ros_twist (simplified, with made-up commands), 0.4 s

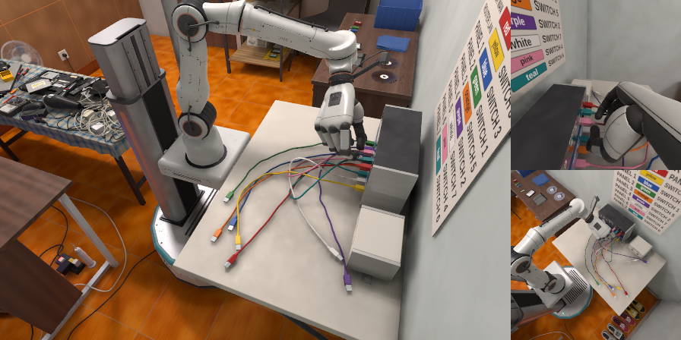R 633 -89 111, 49 -17 -86, -21 -97 7, 4, tips 23 48 155, 25 87 156, 9 61 103, -14 57 91, -31 57 82. Base. Camera 618 -735 698, -29 62 -73, 93 37 -5

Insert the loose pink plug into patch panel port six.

twist: {linear: {x: 0.000, y: 0.000, z: 0.000}, angular: {x: 0.00, y: 0.00, z: 0.00}}
gripper: {position: 0.000}
thumb: {thumb_x: 0.002, thumb_y: 0.008, thumb_z: -0.002}
index: {index_x: 0.007, index_y: -0.017, index_z: 0.000}
middle: {middle_x: 0.000, middle_y: 0.000, middle_z: 0.000}
ring: {ring_x: 0.000, ring_y: 0.000, ring_z: 0.000}
little: {little_x: 0.000, little_y: 0.000, little_z: 0.000}
cmd_vel: {linear: {x: 0.000, y: 0.000}, angular: {z: 0.000}}
